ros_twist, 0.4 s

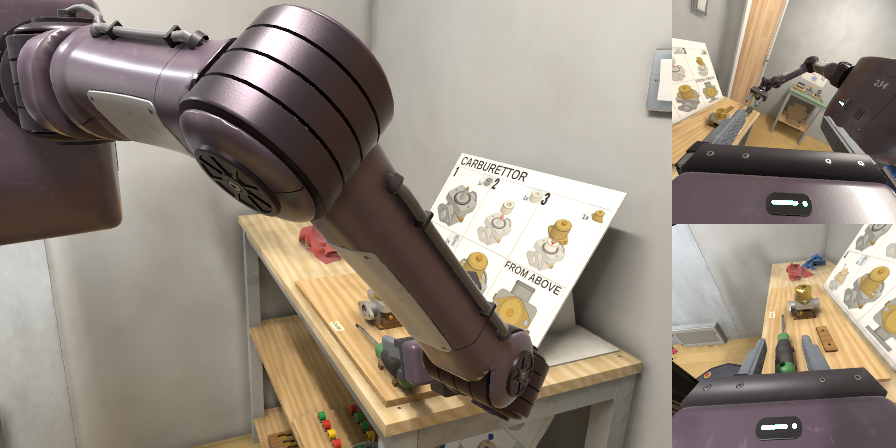R 431 -317 79, 27 91 -31, 96 -28 0, 50. L 390 176 327, -14 -99 -7, -94 11 33, 110. Base. Camera -20 -769 427, 56 78 -28, 81 -58 1

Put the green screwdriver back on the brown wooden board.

right_twist: {linear: {x: -0.007, y: -0.014, z: 0.087}, angular: {x: -0.41, y: 0.12, z: 0.01}}
right_gripper: {position: 0.050}
left_twist: {linear: {x: 0.000, y: 0.000, z: 0.000}, angular: {x: 0.00, y: 0.00, z: 0.00}}
left_gripper: {position: 0.110}
cmd_vel: {linear: {x: 0.000, y: 0.000}, angular: {z: 0.000}}
